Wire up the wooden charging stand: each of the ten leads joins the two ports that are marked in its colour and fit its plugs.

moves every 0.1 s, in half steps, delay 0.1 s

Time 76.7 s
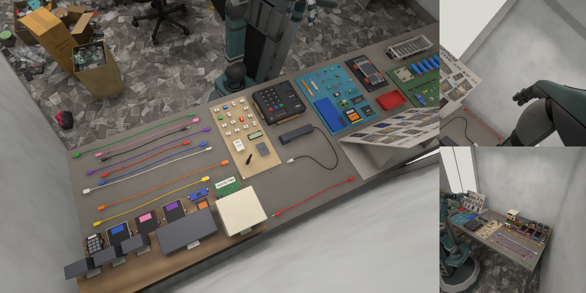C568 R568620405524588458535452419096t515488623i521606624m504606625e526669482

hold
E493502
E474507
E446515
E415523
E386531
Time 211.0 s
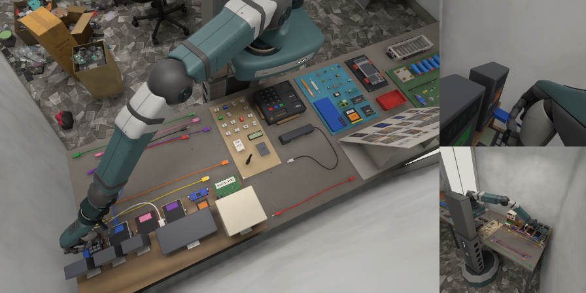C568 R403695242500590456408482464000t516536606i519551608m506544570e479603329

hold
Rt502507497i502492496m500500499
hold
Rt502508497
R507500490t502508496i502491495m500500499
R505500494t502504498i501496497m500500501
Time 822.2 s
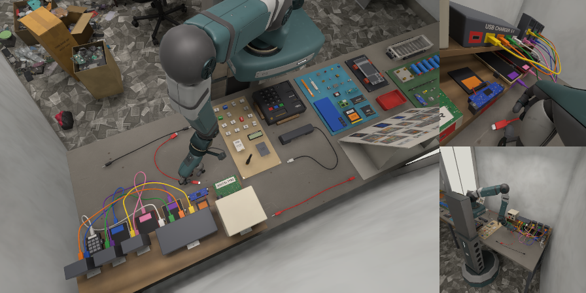C568 R484714303515597479418500442015t516526607i517568608m507543574e491577324

hold
R502502499504492505500t501501499i501498499
R500502497509482508500t501507497i501493497m500500498
R500504497512478513500t501502499i501497499m499500500
R500504497512474516500t501508497i501493497m500500498
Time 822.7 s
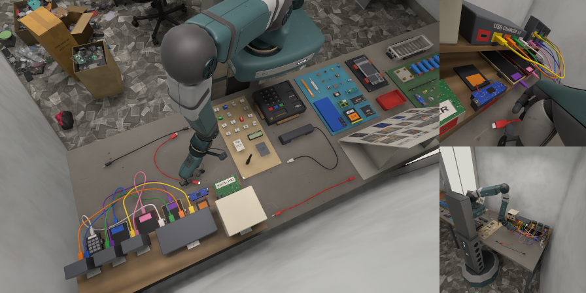C568 R484715303511598486425499434008t517530605i518563606m506543573e491576324

R501504494512472516500t500498502i499503502m500500501
R501504494512472516500
R502506496514472515500t500496502i499504502
R502508496514472515500
R501508494512472516500
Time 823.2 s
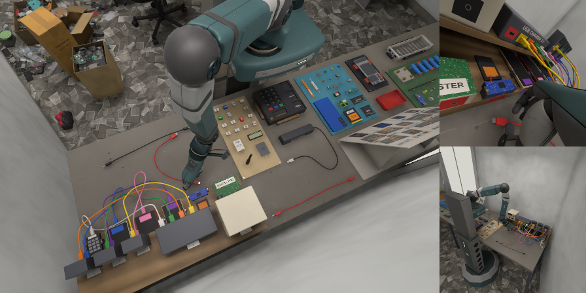C568 R484716302498600499446498416011t518528606i517565608m506543574e493576323

R502510496511474514500
R502514496508478511500
R502518496507482510500
R502522499
R500524500501496502500
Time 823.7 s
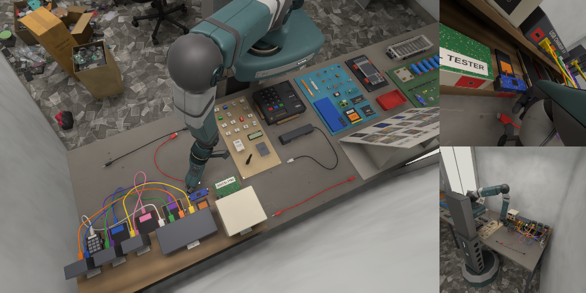C568 R483720302488599505462500408011t518528606i517565608m506543574e494580321

R500518500
Ri500501500
R499500498500500500500
hold
Rt500505500i501496500
Ri501495500
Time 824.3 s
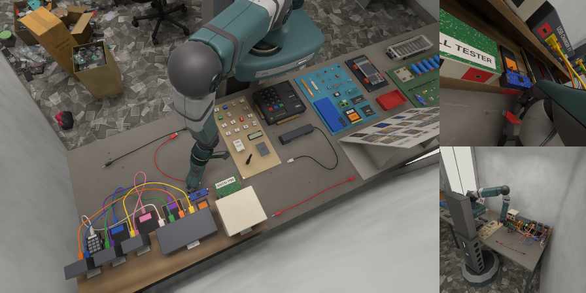C568 R483723302487599505462500407010t518529607i518564608m506543574e494582320

R499498498
Rt500503500i500495500
R500498500499502498500i500495500
R498498501497510492500t500502500
R498500501495520486500t500499499i500499499
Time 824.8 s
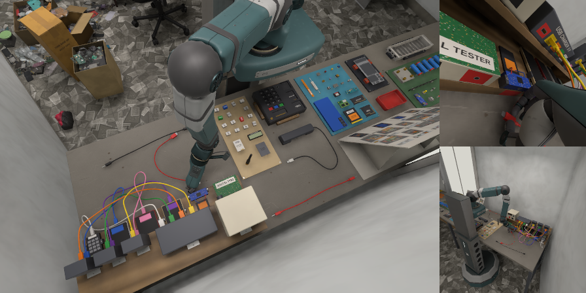C568 R484722301489599505459500409002t518533607i518558608m506543574e493582321

R500500503492526483500t500501498i500498498m500500498
R498500504491528484500m500500497
R497500502488528484500t501504499i501496499m500500497
R498500501488528484500m500500497
R500500503488528484500t500503499m500500497
